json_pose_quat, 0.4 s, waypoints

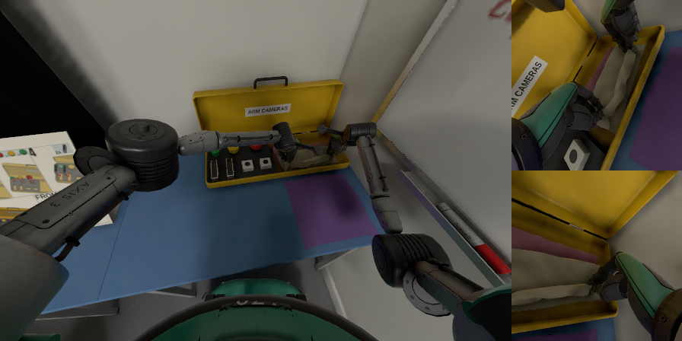R 623 -312 800, 0 0 -100, 97 -24 0, 0, tips 12 45 122, 23 49 125, 3 55 125, -13 47 121, -28 49 109. L 580 -134 801, -1 1 -100, -91 42 1, 0, tips 18 -46 122, 22 -59 125, 3 -47 126, -13 -47 122, -27 -49 110. Base. Head 0 46. Camera 123 0 1313, 62 0 -79, 0 -100 0
{"right": {"position": [0.623, -0.312, 0.800], "rotation": [0.002, -0.787, -0.618, -0.001], "gripper": 0.000, "thumb": [0.012, 0.045, 0.122], "index": [0.023, 0.049, 0.125], "middle": [0.003, 0.055, 0.125], "ring": [-0.013, 0.047, 0.121], "little": [-0.028, 0.049, 0.109]}, "left": {"position": [0.580, -0.134, 0.801], "rotation": [0.002, 0.537, -0.844, -0.005], "gripper": 0.000, "thumb": [0.018, -0.046, 0.122], "index": [0.022, -0.059, 0.125], "middle": [0.003, -0.047, 0.126], "ring": [-0.013, -0.047, 0.122], "little": [-0.027, -0.049, 0.110]}, "base": [0.000, 0.000, 0.000], "head": [0.000, 0.802]}

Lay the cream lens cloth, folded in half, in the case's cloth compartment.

{"right": {"position": [0.628, -0.312, 0.793], "rotation": [-0.004, -0.790, -0.612, -0.002], "thumb": [0.017, 0.060, 0.116], "index": [0.020, 0.036, 0.120], "middle": [0.004, 0.049, 0.122], "ring": [-0.013, 0.048, 0.121]}, "left": {"position": [0.586, -0.133, 0.794], "rotation": [-0.002, 0.537, -0.844, -0.002], "thumb": [0.017, -0.057, 0.117], "index": [0.020, -0.049, 0.122], "middle": [0.005, -0.041, 0.122]}}
